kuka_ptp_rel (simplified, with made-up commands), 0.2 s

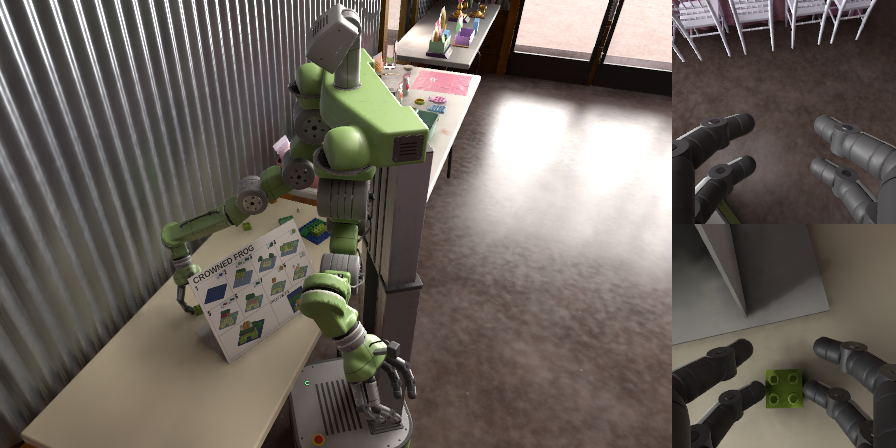R joints 6 17 30 22 56 -101 -4, 499 -136 40, -18 44 -88, 92 38 0, 44, tips 18 -30 147, 18 30 147, -18 23 147, -18 -23 146. L joints 70 -37 96 73 90 138 -97, 74 606 450, -45 46 -77, 71 71 0, 43, tips 18 30 146, 18 -30 147, -18 -30 147, -18 30 147. Torso joints 812. Base. Camera 303 1101 1279, -17 -78 -60, -98 21 1

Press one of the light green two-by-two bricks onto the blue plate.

R: SET_middle({middle_x 0.0, middle_y -10.8, middle_z -3.8})
R: SET_ring({ring_x 0.0, ring_y 10.7, ring_z -3.8})
L: GRIP(43.4)
